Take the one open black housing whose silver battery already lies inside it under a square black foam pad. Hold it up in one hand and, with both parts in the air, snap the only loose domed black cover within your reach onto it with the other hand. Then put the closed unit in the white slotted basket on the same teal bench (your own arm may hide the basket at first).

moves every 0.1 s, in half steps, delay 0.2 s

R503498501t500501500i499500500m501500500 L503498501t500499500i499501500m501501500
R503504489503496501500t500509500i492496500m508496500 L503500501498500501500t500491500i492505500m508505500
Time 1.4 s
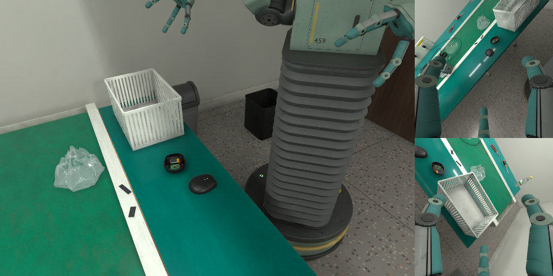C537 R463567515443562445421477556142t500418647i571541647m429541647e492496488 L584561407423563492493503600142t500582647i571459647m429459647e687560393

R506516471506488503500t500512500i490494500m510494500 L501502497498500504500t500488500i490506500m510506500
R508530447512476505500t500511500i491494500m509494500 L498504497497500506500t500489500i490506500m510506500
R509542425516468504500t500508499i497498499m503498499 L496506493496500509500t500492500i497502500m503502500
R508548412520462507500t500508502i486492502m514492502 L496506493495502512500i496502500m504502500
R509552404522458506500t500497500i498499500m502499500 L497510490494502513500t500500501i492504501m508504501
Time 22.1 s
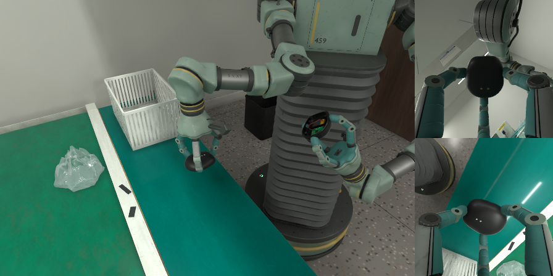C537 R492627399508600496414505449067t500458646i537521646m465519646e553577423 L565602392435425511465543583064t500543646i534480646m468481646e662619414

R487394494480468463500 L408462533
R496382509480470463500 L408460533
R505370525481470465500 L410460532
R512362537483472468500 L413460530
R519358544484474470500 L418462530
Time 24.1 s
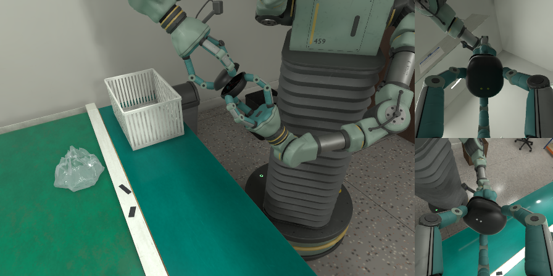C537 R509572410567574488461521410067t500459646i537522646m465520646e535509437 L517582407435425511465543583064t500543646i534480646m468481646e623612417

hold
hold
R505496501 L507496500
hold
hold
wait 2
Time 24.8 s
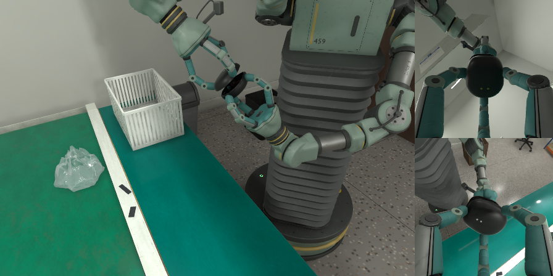C537 R510572410567574488461521410067t500459646i537522646m465520646e536509437 L517582407435425511465543583064t500543646i534480646m467482646e623612416

R506502503499500503500
R512508505499502505500
R515512505
R516512504499502505500
R514508504
R513508502i471489491m530488489
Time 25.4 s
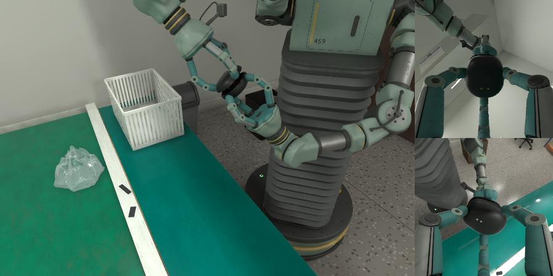C537 R511574410565575487460520411067t500459646i537522646m465520646e538510436 L517581407435425511465543583064t500543646i534480646m467482646e623612416

R512508500
R512508500 L502496503
R510506501 L502494503
R510504501 L499490503
R510504501 L496488505
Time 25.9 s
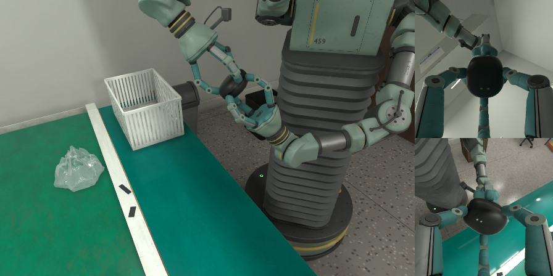C537 R513576410564576487459519411067t500459646i537522646m465520646e541512434 L517582407435425511465543583064t500543646i534480646m467481646e623612416

R513508499 L493482504
R516514500 L490478506
R520518498 L485474506t500469489m530522484
R524520497i474483492m528483490 L483470507t500469490i463521482m535520482
R526520496 L483466510
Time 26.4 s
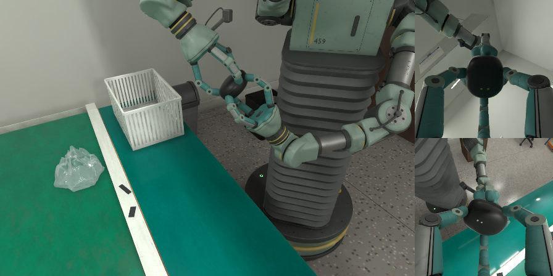C537 R513576410564576487459519411067t500460645i536523646m464521646e542512434 L517581407434425511465543583064t500543646i534480646m467482646e623612416

R525520499 L483466510
hold
R519514500502498499500 L489472509
R514508501 L493478509
R510502501 L500484507
R505496501 L503490505
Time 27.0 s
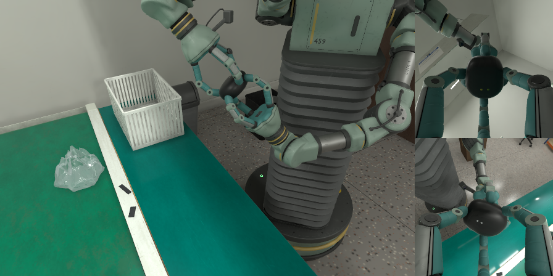C537 R513577410563576486458518411067t500460645i536523646m463520646e543513433 L516581406434426511465543583064t500543645i534479645m467481646e623612416

R501492502 L505494504
R497488502 L506496503
hold
hold
L505500501
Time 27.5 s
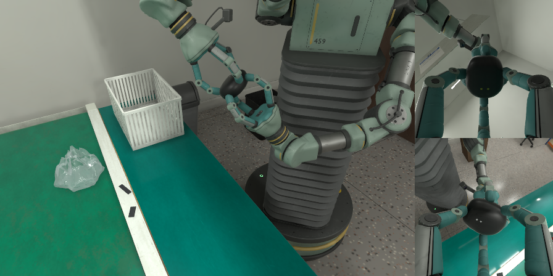C537 R513576410564576487459519411067t500459646i537521646m464519646e542512434 L517581407435425511465543583064t500543646i533479646m468481646e623612416

R499494503
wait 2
R499492503 Lt500484497i481512494m519511494
R495490503 L507502500t500499500i500500501m500500501
R485480506 Lt500501500i501499500m499499500
R472468512501502502500 L509504499t500502500i502499500m498499500
R450454525502506503500t500520495i474487491m527486490 L510504501t500504500i504499500m497498500
R430450539504510507500 L508504502t500508500i509496500m490494500
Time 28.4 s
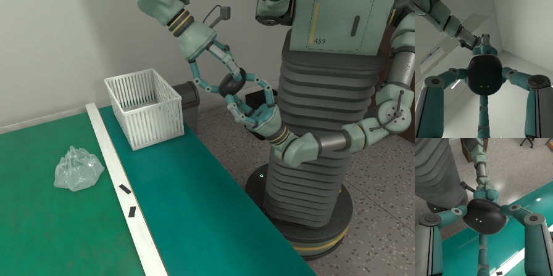C537 R511574410564576487459519411067t500458646i537521646m464519646e541511435 L517582407435425511465543583065t500544646i533478646m467481647e623612416

R413456561507516512500 L510504501t500516500i516492500m483491500
R404470577510522517500 L510506501t500520501i520490500m479488500
R402490590514526520500 L512508500t500514501i516492500
R405506595516530523500e457512507 L514508501t500507500
R410522599519532524500e460524498 L514508501
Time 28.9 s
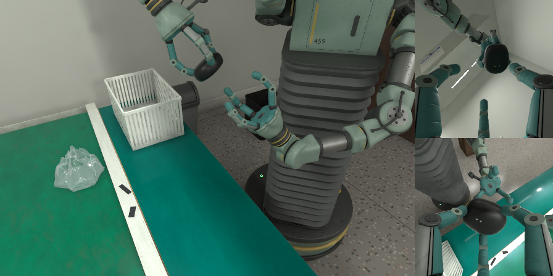C537 R496567420558580485450520416067t500458646i537521646m464519646e531506440 L518583407435425511465543583105t500562647i551470647m449470647e624613416

R414528602517534525500 L514508501
R415532604517534525500 L513508502
R415530604517534525500 L512508500
R413530605519532524500 L512508500
R413530605520532526500 L512508500
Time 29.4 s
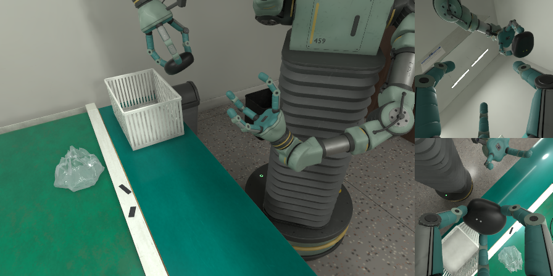C537 R476572440540590483429519432067t500458646i537521646m464519646e523510441 L521585406435425511465543583115t500566646i557467647m443467647e626614417

R415528604517532525500 L510508501
R415528604517532525500 L510506501
R415528604517532525500e434562511 L510506501
R415528604517532525500 L510506501
R417532600516530523500 L508506502
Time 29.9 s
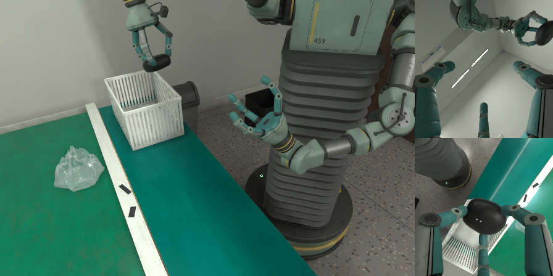C537 R460578458523596487415514450067t500458646i537521646m464519646e512521441 L522587406435425511465543583116t500566646i557467647m443467647e627615417

R423536594515528521500 L508506502
R432542582514526520500 L508504502
R444546570513522518500 L507504500
R459548552510518513500 L507502500
R471548538506512510500 L505502501
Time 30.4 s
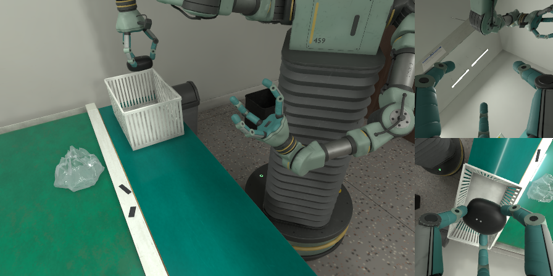C537 R441587479506600496404504471067t500458646i537521646m464519646e498534445 L523589406435425511465543583116t500566646i557467647m443467647e628616417

R484544524 L505502501
R491538517502504503500
R498524508m526485490 L504500502
hold
hold
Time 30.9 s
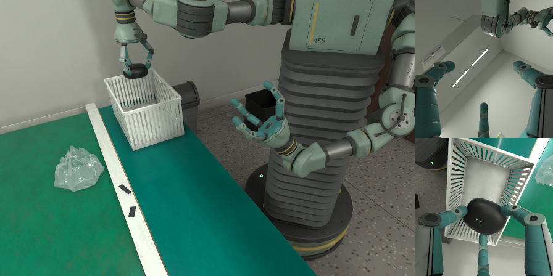C537 R436596486500600499402500478067t500458646i537521646m464519646e493547447 L524590406435425511465543583116t500566646i557467647m443467647e628616418

hold
hold
R505518501 L504496502
R505540501
R505570501
R504590502e504578495
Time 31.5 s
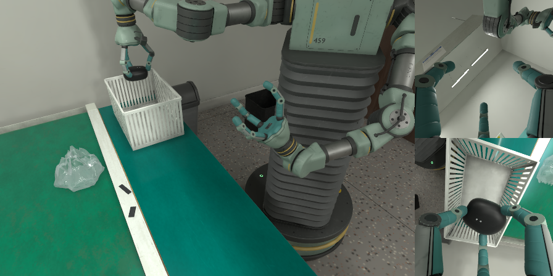C537 R436599486500600500402500479067t500458646i536521646m464519646e492549447 L524591406435425511465543583116t500566646i557467647m443467647e628616418

R504608502
R504618502
R503618501
R503612501
R503602501
